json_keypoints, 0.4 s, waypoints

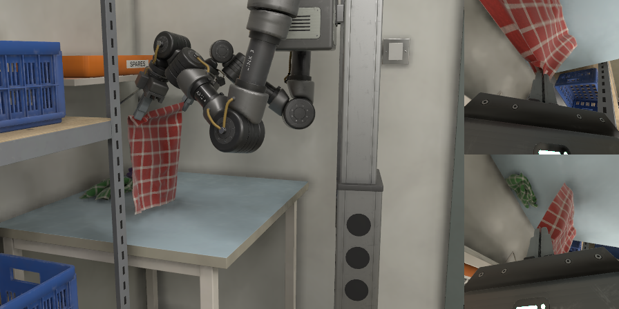R 424 -137 1080, 56 19 -81, -82 26 -50, 2. L 471 121 1082, 52 -10 -85, -47 80 -38, 2. Base. Camera -79 1489 1236, 21 -96 -18, -98 -21 -1
{"right": {"points": [357.7, -159.1, 1177.0, 433.4, -139.6, 1085.3, 415.5, -133.9, 1074.3]}, "left": {"points": [409.2, 133.1, 1183.7, 466.3, 130.1, 1077.7, 476.6, 112.5, 1086.0]}, "base": [0.0, 0.0, 0.000]}

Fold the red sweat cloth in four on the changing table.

{"right": {"points": [357.5, -159.2, 1176.9, 433.8, -139.8, 1085.5, 415.0, -133.8, 1074.0]}, "left": {"points": [409.2, 133.1, 1183.7, 466.2, 130.6, 1077.5, 476.9, 112.1, 1086.1]}}
